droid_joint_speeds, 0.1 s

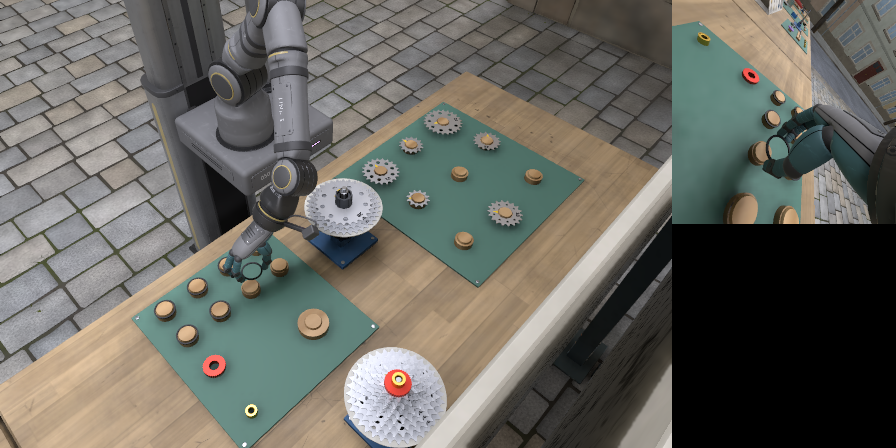R joints -11 29 -39 111 -29 44 102, 398 -254 67, 0 -1 -100, -26 -97 1, 37, tips 12 14 105, 18 63 106, 3 65 106. Torso joints 503. Base. Camera 915 -550 892, -45 46 -77, 70 71 1

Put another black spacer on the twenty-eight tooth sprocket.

[-0.46, -0.50, -0.02, -0.06, -0.12, 0.70, 0.14, 0.57, -0.001, -0.014, 0.002, 0.000, 0.000, 0.000, 0.000, 0.000, 0.000, 0.000, 0.000, 0.000, 0.00]
